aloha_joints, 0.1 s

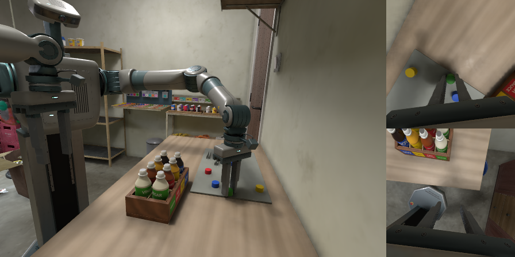R joints 105 41 -92 137 -77 87 -108, 410 -155 979, 0 0 -100, 40 -92 0, 60. L joints 97 24 -120 66 -72 69 15, 749 225 824, 0 0 -100, -37 -93 0, 27. Torso joints 647. Base. Camera 978 -325 1180, -56 79 -24, 81 59 4
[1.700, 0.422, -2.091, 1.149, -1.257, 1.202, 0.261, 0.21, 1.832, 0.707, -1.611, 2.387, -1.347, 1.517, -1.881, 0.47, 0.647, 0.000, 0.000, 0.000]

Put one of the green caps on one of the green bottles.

[1.740, 0.429, -2.084, 1.189, -1.249, 1.227, 0.287, 0.00, 1.832, 0.707, -1.610, 2.388, -1.347, 1.517, -1.880, 0.47, 0.647, 0.000, 0.000, 0.000]
